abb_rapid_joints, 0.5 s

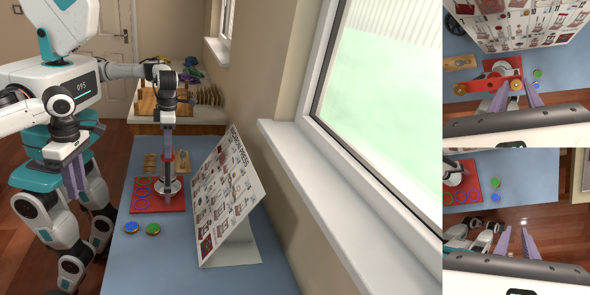R joints 105 79 -85 122 -76 106 41, 340 -350 268, 0 0 -100, 8 -100 0, 29. L joints 99 -5 -84 59 -84 99 86, 497 -63 262, 0 0 -100, 36 -93 0, 40. Torso joints 373. Base. Camera 798 -891 786, -11 86 -49, 98 18 9
T_ROB_R: MoveAbsJ [105.5,79.0,-84.5,122.5,-76.0,105.7,40.7], vmax, fine, tool0;
T_ROB_R: g_MoveTo 28.6;
T_ROB_L: MoveAbsJ [99.4,-4.7,-83.9,59.1,-84.4,99.2,85.8], vmax, fine, tool0;
T_ROB_L: g_MoveTo 40.0;
Set_torso [373.1];
Set_base [0.0,0.0,0.0];

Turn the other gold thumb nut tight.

T_ROB_L: MoveAbsJ [100.6,-4.8,-85.9,58.6,-82.3,98.2,153.6], vmax, fine, tool0;
Set_base [-0.2,0.1,0.0];
